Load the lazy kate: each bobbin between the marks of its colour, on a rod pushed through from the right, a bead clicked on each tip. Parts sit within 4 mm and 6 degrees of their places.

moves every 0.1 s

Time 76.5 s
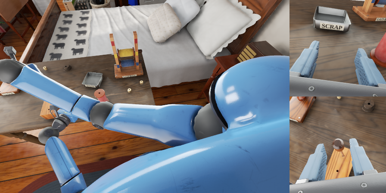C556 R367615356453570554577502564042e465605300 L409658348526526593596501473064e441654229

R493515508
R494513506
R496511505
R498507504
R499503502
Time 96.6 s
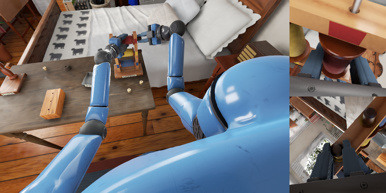C556 R493608421421546542510576436020e540632334 L476608419536519591498402521045e450623289

L495501498
L490501497
L490501498
hold
L497501499
hold
L498501499
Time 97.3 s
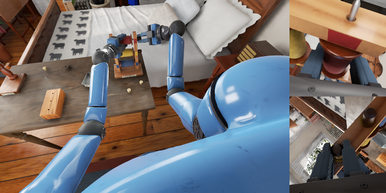C556 R493608421421546541510576436020e540632334 L473608418536519591498402521045e449623289

L503501500
L508501501
L507501500
L500501499
L495501498
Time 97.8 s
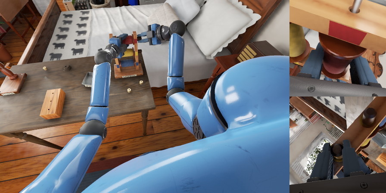C556 R493608421421546542510576436020e540632334 L476608419536519591497402521045e450623289

L490501497
L490501498
hold
L497501499
hold
L499501499
